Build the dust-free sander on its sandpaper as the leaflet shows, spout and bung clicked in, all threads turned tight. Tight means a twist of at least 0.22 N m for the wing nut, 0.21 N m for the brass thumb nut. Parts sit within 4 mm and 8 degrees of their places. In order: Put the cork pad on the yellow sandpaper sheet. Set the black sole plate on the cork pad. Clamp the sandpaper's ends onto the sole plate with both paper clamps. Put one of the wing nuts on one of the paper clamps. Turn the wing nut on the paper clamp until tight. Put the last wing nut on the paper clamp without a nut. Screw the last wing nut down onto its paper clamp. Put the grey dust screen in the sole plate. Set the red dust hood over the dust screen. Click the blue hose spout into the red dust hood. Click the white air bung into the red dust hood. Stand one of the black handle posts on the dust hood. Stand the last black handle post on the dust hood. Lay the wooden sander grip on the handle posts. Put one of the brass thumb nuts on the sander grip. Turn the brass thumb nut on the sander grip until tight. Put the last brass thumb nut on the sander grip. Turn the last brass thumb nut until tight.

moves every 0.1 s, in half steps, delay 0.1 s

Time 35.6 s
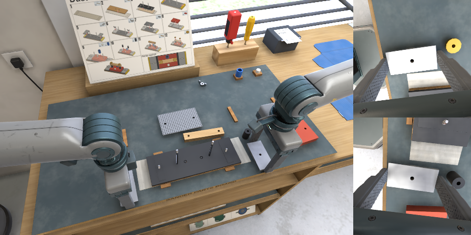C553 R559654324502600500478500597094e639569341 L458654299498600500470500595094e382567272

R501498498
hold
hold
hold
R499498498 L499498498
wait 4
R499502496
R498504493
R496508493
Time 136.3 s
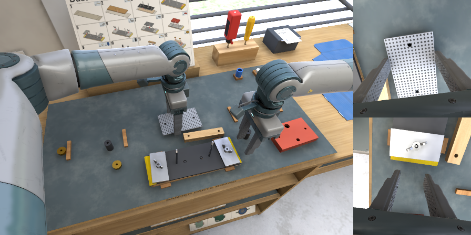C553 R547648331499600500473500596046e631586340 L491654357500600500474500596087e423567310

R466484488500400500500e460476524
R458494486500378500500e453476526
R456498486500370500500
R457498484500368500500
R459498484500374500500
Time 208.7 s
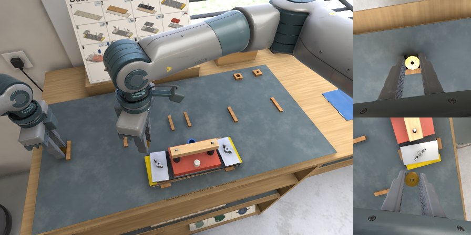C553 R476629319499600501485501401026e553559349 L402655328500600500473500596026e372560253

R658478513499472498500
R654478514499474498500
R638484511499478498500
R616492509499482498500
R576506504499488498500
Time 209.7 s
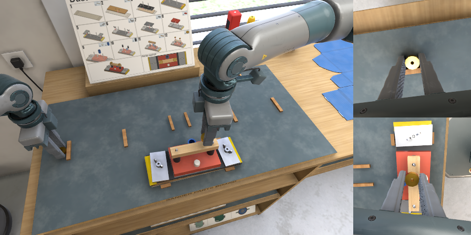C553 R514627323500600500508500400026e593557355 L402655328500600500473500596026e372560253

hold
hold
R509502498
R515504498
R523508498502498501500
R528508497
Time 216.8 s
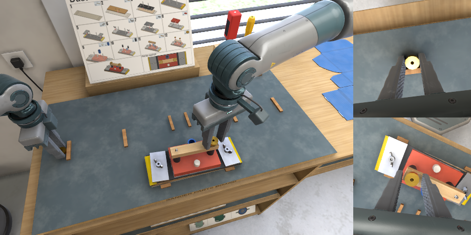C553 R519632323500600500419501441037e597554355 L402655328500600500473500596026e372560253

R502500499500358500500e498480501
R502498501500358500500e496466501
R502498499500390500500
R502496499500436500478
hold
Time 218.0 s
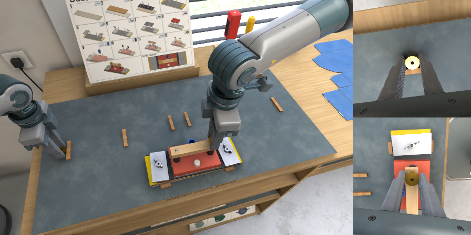C553 R519632323500600500502500400026e596548355 L402655328500600500473500596026e372560253

R502498499500640500500
R502498499500642500500
R502498499500644500500
R502500499500644500500
R502500499500644500500e502518499
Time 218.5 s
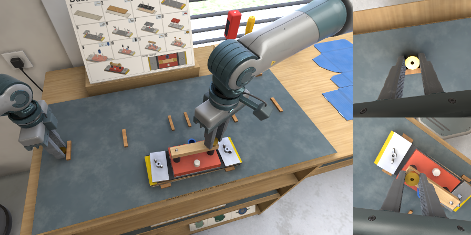C553 R519632323500600500417500444026e596551355 L402655328500600500473500596026e372560253

R502500499500644500500
R502500499500644500500e500512500
R503500497500644500500
R503500497500644500500
R503500497500644500500
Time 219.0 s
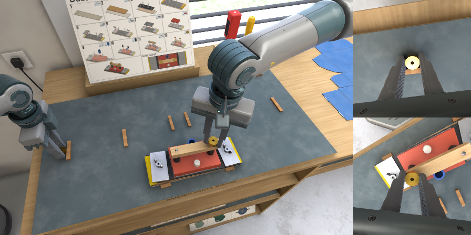C553 R519632323500600500411500546026e597554355 L402655328500600500473500596026e372560253

R502500499500644500500
R502500499500644500500e502514499
R502500499500644500500
R502500499500644500500
R502500499500644500500
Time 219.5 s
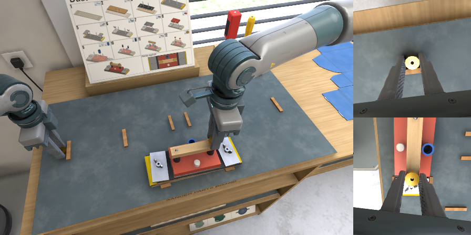C553 R519632323500600500498500600026e598558355 L402655328500600500473500596026e372560253

R502500499500644500500
R501500498500644500500e501520498
R502500499500642500500
R502500499500642500500
R502500499500644500500e499516498
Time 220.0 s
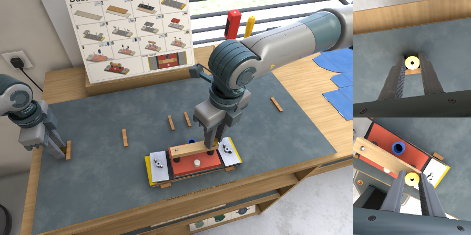C553 R519632323500600499586500550026e598562354 L402655328500600500473500596026e372560253

R502500499500644500500
R502500499500642500500
R502500499500606500500
R502500499500560500511
hold
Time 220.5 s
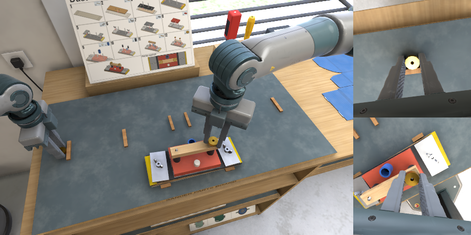C553 R519632323500600500588500453026e599566354 L402655328500600500473500596026e372561253

hold
hold
R502498499500496500500
R502498499500460500500
R502498499500416500500
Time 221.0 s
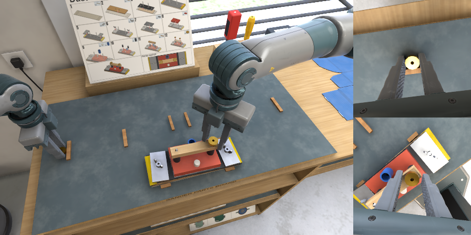C553 R519633323500600500584500445037e599567354 L402655328500600500473500596026e372561253

R501498498500378500500e499478504
R502498499500362500500
R502498499500358500500
R502498499499358502500
R502498499499356502500e498478501
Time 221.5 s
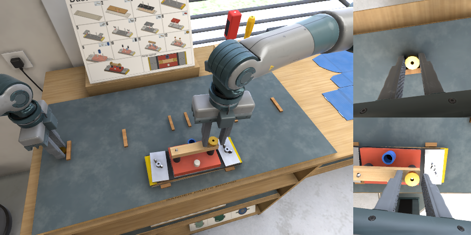C553 R519633323500600500597500523037e598563354 L402655328500600500473500596026e372560253

R502498499499356502500
R502498499500356500500
R503498497500356500500
R503500497500356500500
R502498499499356502500e498484499
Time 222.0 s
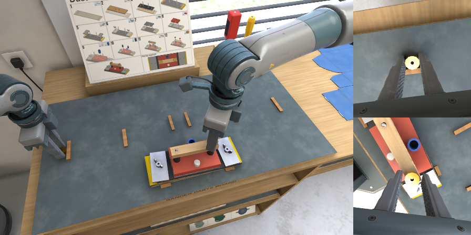C553 R519633323501600500527500596037e598559355 L402655328500600500473500596026e372560253

R502498499499356502500
R502498499500358500500
R502500499500358500500
R502498499500356500500e495480503
R502498499500356500500 Le501504504
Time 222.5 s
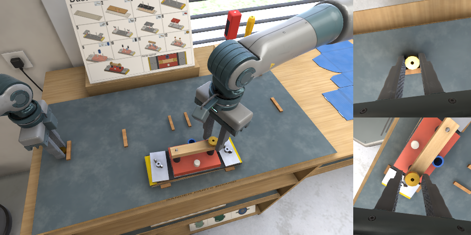C553 R519633323501600500429501570037e597556355 L402655328500600500473500596026e372560253

R502498499500356500500
R502496499500356500500
R502500499500356500500
R502498499500356500500
R502498499500358500500e498486501
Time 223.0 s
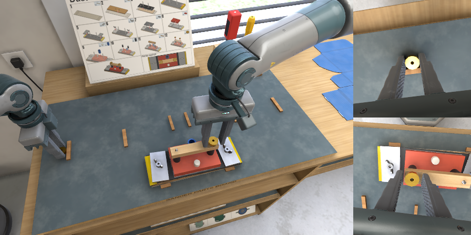C553 R519632323500600500404500472037e596552355 L402655328500600500473500596026e372560253

R502498499500358500500
R502498499500356500500
R502498499500356500500e498484501
R502498499500386500500 Le501504502
R502498499500432500478
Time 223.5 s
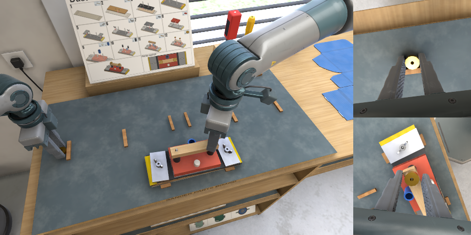C553 R519632323500600500478500402037e596549355 L402655328500600500473500596026e372560253

hold
hold
hold
hold
hold
R502498499502548501500e502502501
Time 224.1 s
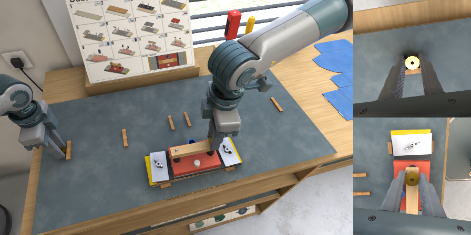C553 R519633323500600500508500400027e596548355 L402655328500600500473500596026e372560253

R502498499502594501500 Le502500507
R502498499502630501500
R502498499500640500500
R502498499500642500500
R502498499500644500500e502512501
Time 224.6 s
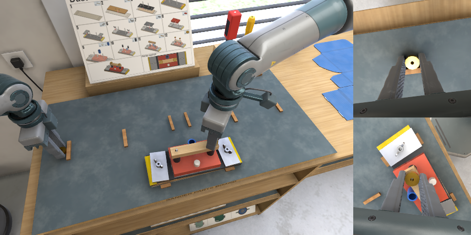C553 R519633323500600500447500415027e596550355 L402655328500600500473500596026e372560253

R502498499500644500500
R502498499500644500500
R502498499500644500500
R502498499500644500500
R502498499500644500500
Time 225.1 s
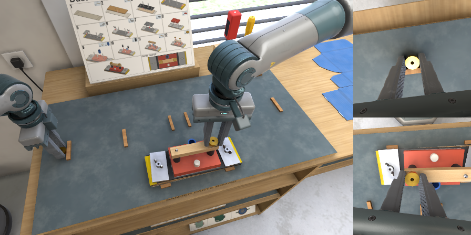C553 R519633323500600500400500505027e597553355 L402655328500600500473500596026e372560253

R502498499500644500500
R502498499500644500500e502514499
R502498499500644500500
R502498499500644500500
R502498499500644500500
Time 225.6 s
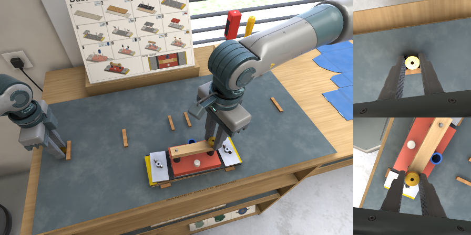C553 R519633323500600500456500590027e598557355 L402655328500600500473500596026e372560253

R502498499500644500500e501516498
R502498499500644500500
R502498499500644500500
R502498499500644500500
R502498499500644500500e501516498
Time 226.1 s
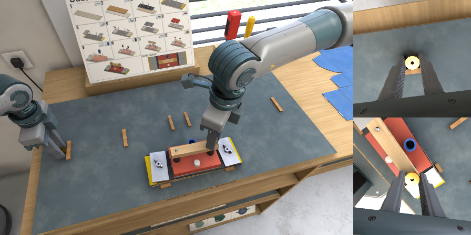C553 R519633323500600500558500581027e598561355 L402655328500600500473500596026e372560253

R502498499500644500500
R502498499500642500500
R502498499500642500500
R502498499500640500500e501518498
R502498499500606500500
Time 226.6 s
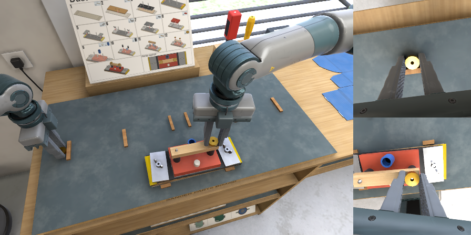C553 R519633323500600500599500489027e599565354 L402655328500600500473500596026e372560253

R502498499500560500510
hold
hold
hold
R502500499500496500500
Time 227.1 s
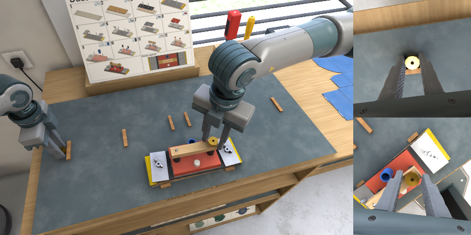C553 R519633323500600500583500445037e598567354 L402655328500600500473500596026e372560253

R502500499500462500500
R501498498500416500500
R501498498500380500500
R503498497500362500500e503480503
R503498497500358500500
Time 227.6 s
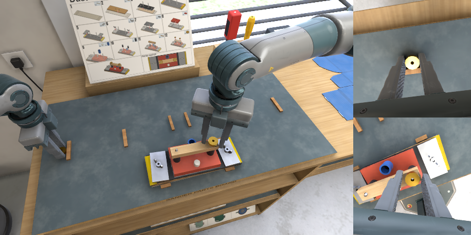C553 R519633323500600500598500481037e598566354 L402655328500600500473500596026e372560253

R502498499499356502500
R502498499499356502500e499476502
R504498499500356500500
R502498499500356500500
R502498499500356500500
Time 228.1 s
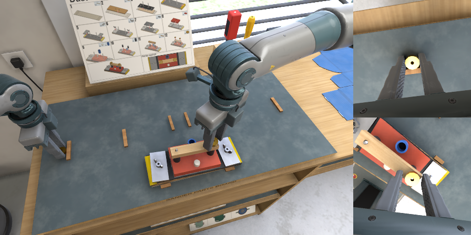C553 R519633323500600500565500576037e598561355 L402655328500600500473500596026e372560253

R502498499500356500500
R502498499500356500500e499484502
R502498499500356500500
R502498499500358500500
R502498499500358500500e498482501
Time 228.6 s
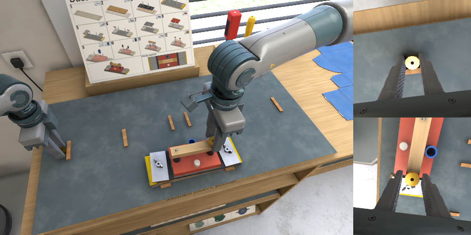C553 R519633323500600500464500593037e597557355 L402655328500600500473500596026e372560253

R502498499498356499500
R502498499500356500500
R502498499500356500500e496480501
R502500499500356500500
R502498499500356500500
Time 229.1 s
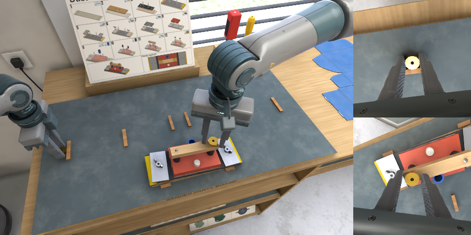C553 R519633323500600500401500514037e597553355 L402655328500600500473500596026e372560253

R502498499500356500500
R502498499500358500500e498486501
R502498499500358500500
R502498499500356500500
R502500499500356500500e496486501
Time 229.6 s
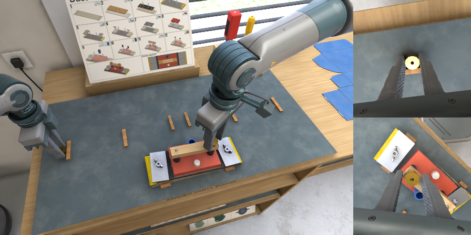C553 R519633323500600500440500420037e596550355 L402655328500600500473500596026e372560253

R502498499500386500500 Le501506502
R502498499502432501478
hold
hold
hold
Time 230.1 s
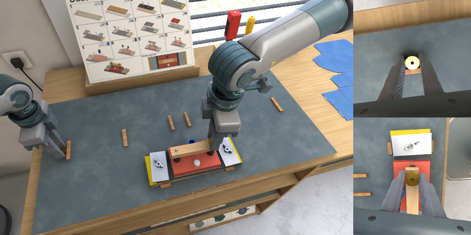C553 R519633323500600500508500400027e596548355 L402655328500600500473500596026e372560253

hold
hold
R502498499500548500500e502502501
R502498499500594500500
R502498499500630500500
R502498499500640500500
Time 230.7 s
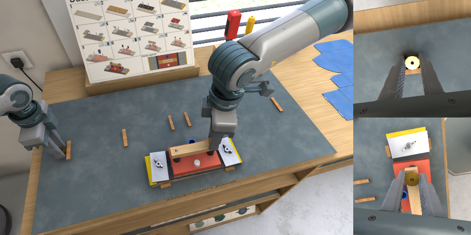C553 R519633323500600500485500401027e596549355 L402655328500600500473500596026e372560253

R502498499500644500500e502510501
R502498499500644500500
R502498499500644500500
R502498499500644500500
R502498499500644500500
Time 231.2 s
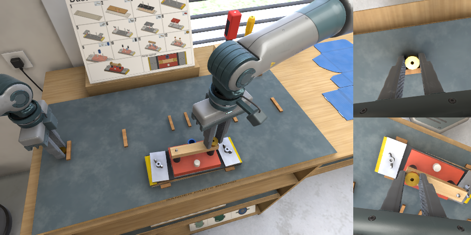C553 R519633323500600500407500464027e596552355 L402655328500600500473500596026e372560253

R502498499500644500500
R502498499500644500500e504516499
R502498499500644500500
R502498499500644500500
R502498499500644500500e504516499
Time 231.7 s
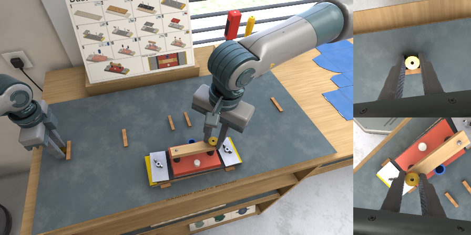C553 R519633323500600500423500564027e597556355 L402655328500600500473500596026e372560253

R502498499500642500500
R502498499500642500500
R502498499500644500500e502516499
R502498499500644500500
R502498499500644500500
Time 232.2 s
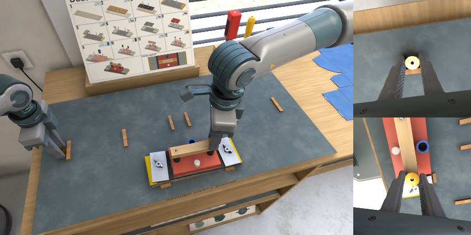C553 R519633323500600500519500598027e598559355 L402655328500600500473500596026e372560253

R502498499500644500500
R502498499500644500500e499516498
R502498499500644500500
R502498499500644500500
R502498499500644500500
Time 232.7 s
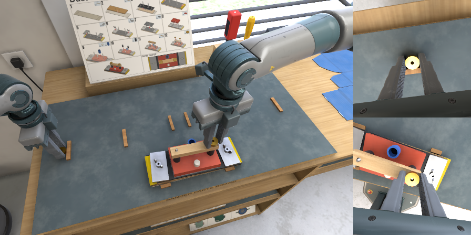C553 R519633323500600500595500531027e598563354 L402655328500600500473500596026e372560253

R502498499500640500500
R502498499500606500500e501514498
R502498499500560500510
hold
R502498499500502500500
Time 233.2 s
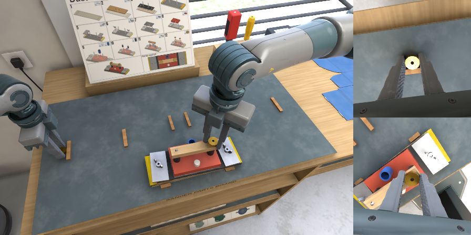C553 R519633323500600500585500447037e599567354 L402655328500600500473500596026e372560253

R502498499500462500500
R501498498500416500500
R501498498500378500500
R503500497500362500500e499476504
R503500497500358500500
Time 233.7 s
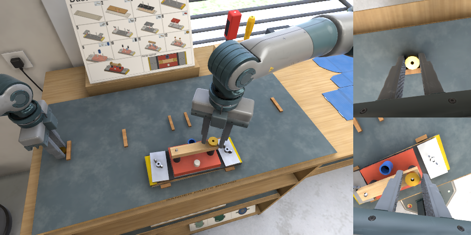C553 R519633323500600500598500481037e598566354 L402655328500600500473500596026e372560253

R503498497499356502500
R502498499499356502500
R502498499500356500500e503482503
R502498499500356500500
R502498499500356500500
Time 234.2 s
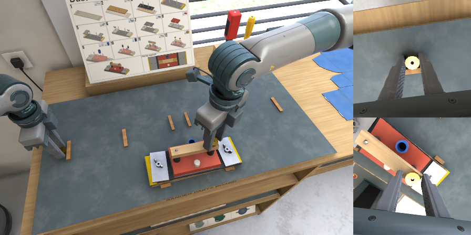C553 R519633323500600499565500576037e598561355 L402655328500600500473500596026e372560253

R502498499500356500500e499482502
R502498499500358500500
R502498499500358500500
R502500499500356500500e497480503
R502498499500356500500 Le502506507
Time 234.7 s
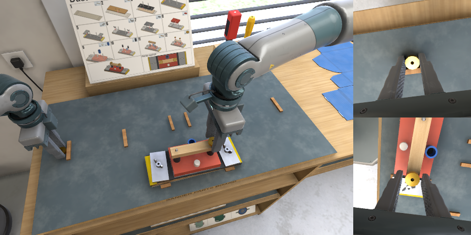C553 R519633323501600500465500594037e597557355 L402655328500600500473500596026e372560253

R502498499500356500500
R502496499500356500500
R502500499498356499500
R502498499498356499500
R502498499500358500500e498482501
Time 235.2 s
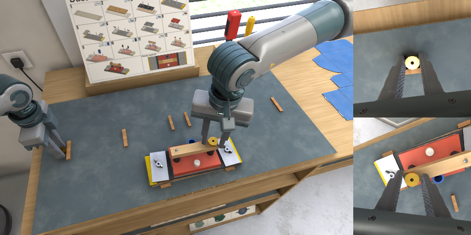C553 R519633323500600500401500514037e597553355 L402655328500600500473500596026e372560253

R502498499500358500500
R502498499500356500500
R502498499500356500500
R504498499500356500500e502486501
R502498499500356500500
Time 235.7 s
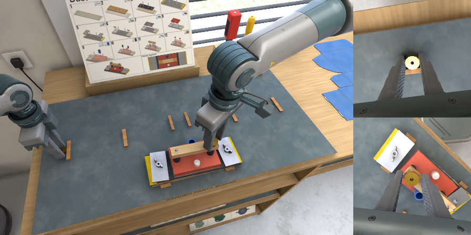C553 R519633323500600500440500420037e596550355 L402655328500600500473500596026e372560253

R502498499500386500500
R502498499500432500478
hold
hold
hold
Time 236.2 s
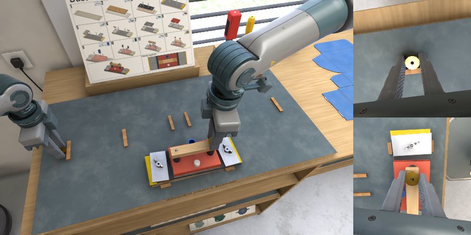C553 R519633323500600500508500400026e596548355 L402655328500600500473500596026e372560253

hold
hold
R502500499502548501500
R502500499502594501500e499508502
R502500499502630501500
R502500499500640500500
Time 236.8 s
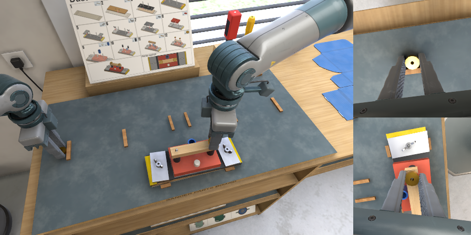C553 R519633323500600500485500401025e596549355 L402655328500600500473500596026e372560253

R502500499500642500500e502514501
R502500499500642500500
R502500499500644500500
R502500499500644500500
R502500499502644501500
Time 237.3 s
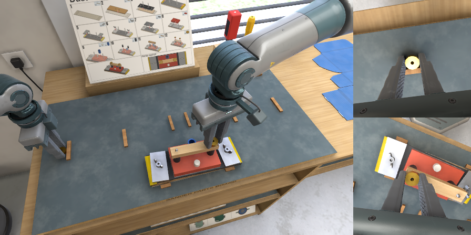C553 R519633323501600500407501463025e596552355 L402655328500600500473500596026e372560253

R502500499500644500500e504516499
R502500499500644500500
R502500499500644500500
R502500499500642500500
R502500499500642500500e502518499
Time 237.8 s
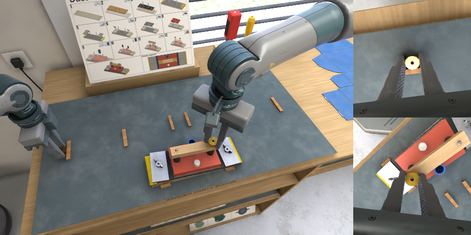C553 R519633323500600500423501564025e597555355 L402655328500600500473500596026e372560253

R502500499500644500500
R501500498500644500500
R501500498500644500500e501520498
R501500498500642500500
R501500498500644500500
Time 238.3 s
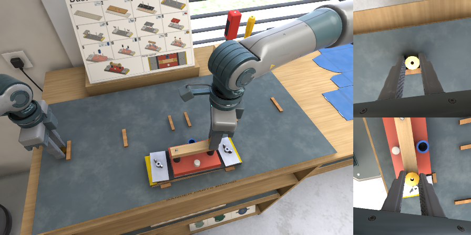C553 R519633323500600499518501598025e598560355 L402655328500600500473500596026e372560253

R502500499500644500500e502516499
R502500499500644500500
R502500499500644500500
R502500499500638500500
R502500499500602500500
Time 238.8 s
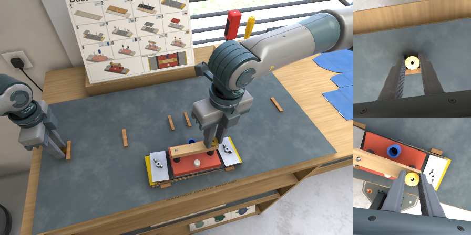C553 R519633323500600500595500532025e599563354 L402655328500600500473500596026e372560253

R502500499500558500500
hold
hold
hold
hold
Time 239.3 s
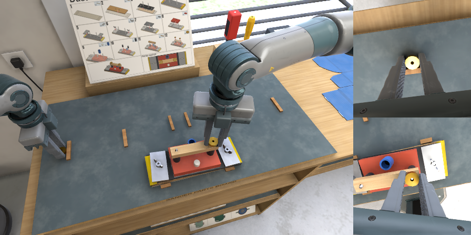C553 R519633323500600500599500489026e599566354 L402655328500600500473500596026e372560253

R502500499500504500511
hold
hold
hold
R502492499 L502492499
R502482499 L502480499
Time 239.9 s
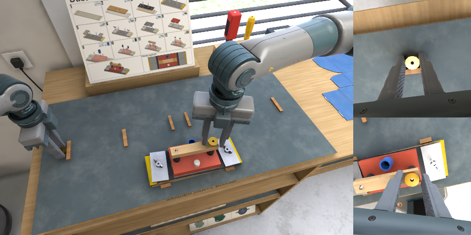C553 R519633323500600500599500487037e599566354 L402655328500600500473500596026e372560253

R504468499502490501507 L505460497500498500500
R512460501504472501500 L513434497500492500500
R521462506506444502515e516460500 L537426496500474500500
R533476509510414503500 L574436494500446500500
R540492513512392503516 L607454488498422499500
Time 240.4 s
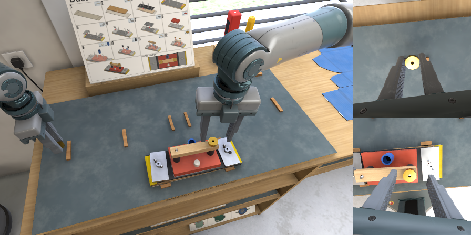C553 R521627324499600502600501508059e600561354 L405645328500600501465500594026e371557252

R542502514511386505500 L626466487498408499500e520492553
R540504513511388505516e570488488 L630470486498404499500
R537504510509390507500e577476486 L630474486498402499500
R535502510508390508500e580476481 L631474484500402500500
R535504508506390510516e586478476 L631474484500402500500
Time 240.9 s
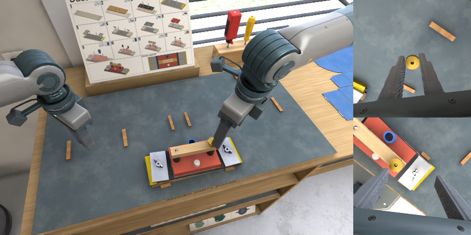C553 R529627327491599506561501579091e613557352 L431638326500600500414500551026e375554261

R536506506505390512500e591484471 L631474484501402498500
R536510506503394513507e583490469 L630472486499402498500e550510580
R532530505501410511500 L630474486499402498500
R526554503500428508500 L630474486498402499500
R518572501498448506500 L630474486500402500500
